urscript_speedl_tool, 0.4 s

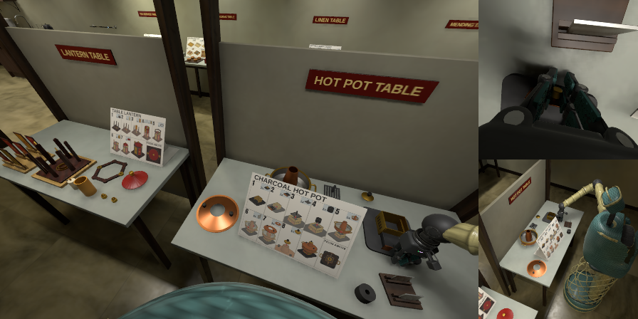R 629 778 285, -1 100 0, -95 -1 33, 16. Base. Camera 812, 0 67 74, 100 0 0

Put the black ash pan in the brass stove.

speedl(in_tool([-0.110, -0.006, 0.001, 0.01, 0.00, 0.00]), a=5)
rq_move(255)
set_base([0.000, 0.000, 0.000])
